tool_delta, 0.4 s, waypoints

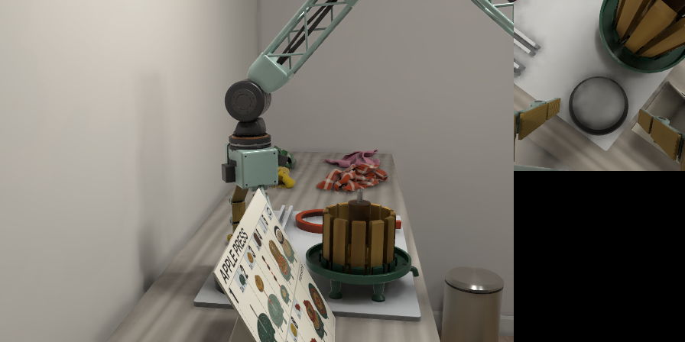R -10 477 1271, 2 100 0, 35 -1 -94, 176. Base. Camera 558, 0 22 97, 100 1 0

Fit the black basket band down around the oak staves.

R494499533501498500500 B500500500
